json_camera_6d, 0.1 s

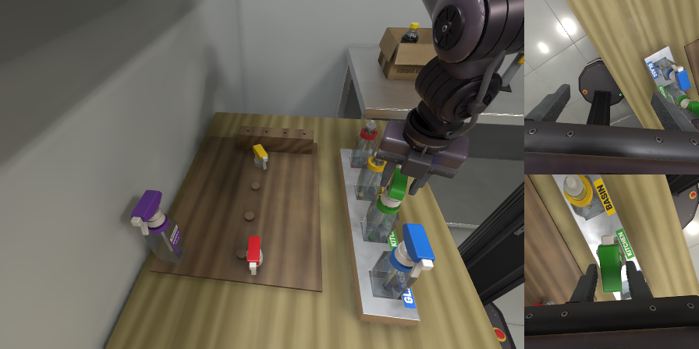R 252 16 479, 10 59 80, 89 30 -34, 38. L 366 84 157, 2 71 70, -74 -46 49, 110. Base. Camera 562, -2 -71 -70
{"right": {"position": [0.252, 0.016, 0.479], "rotation": [0.443, -0.750, 0.492, 0.890, 0.304, -0.339], "gripper": 0.038}, "left": {"position": [0.366, 0.084, 0.157], "rotation": [-0.672, 0.533, -0.515, -0.741, -0.462, 0.488], "gripper": 0.110}, "base": [0.000, 0.000, 0.000]}

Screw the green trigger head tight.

{"right": {"position": [0.252, 0.004, 0.468], "rotation": [0.338, -0.780, 0.527, 0.938, 0.232, -0.258], "gripper": 0.038}, "left": {"position": [0.366, 0.084, 0.157], "rotation": [-0.672, 0.532, -0.516, -0.740, -0.461, 0.489], "gripper": 0.110}, "base": [0.000, 0.000, 0.000]}
